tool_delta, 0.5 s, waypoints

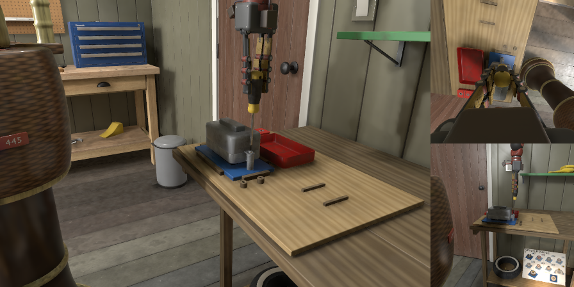R 93 125 752, 0 100 0, -78 0 -62, 31. Base. Camera 377, 0 34 94, 100 0 0

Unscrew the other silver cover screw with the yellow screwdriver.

R497502500500500634491 B500500500
